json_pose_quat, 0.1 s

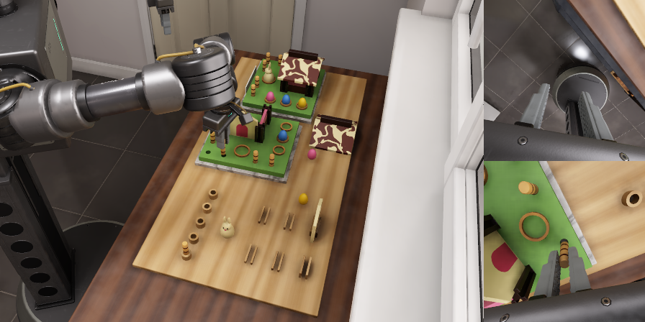R 501 -124 93, 0 0 -100, -68 -73 0, 12. L 410 290 210, 0 0 -100, 6 -100 0, 40. Camera 339 -1046 1006, 16 67 -73, 97 -22 0
{"right": {"position": [0.501, -0.124, 0.093], "rotation": [0.000, 0.930, -0.368, 0.000], "gripper": 0.012}, "left": {"position": [0.410, 0.290, 0.210], "rotation": [0.000, -0.999, -0.032, 0.001], "gripper": 0.040}}

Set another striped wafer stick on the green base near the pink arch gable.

{"right": {"position": [0.501, -0.125, 0.091], "rotation": [-0.001, 0.930, -0.367, 0.001]}, "left": {"position": [0.409, 0.290, 0.210]}}
